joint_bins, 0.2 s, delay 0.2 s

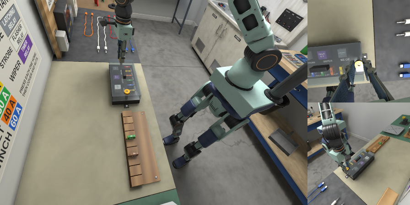R joints 27 49 -13 74 12 58 138, 530 -348 968, 1 0 -100, 0 -100 0, 23. Torso joints 420. Base. Camera 722 289 1445, -40 -50 -77, -90 38 21

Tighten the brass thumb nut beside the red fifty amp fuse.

128 129 128 126 128 130 129 73 128 128 128 128
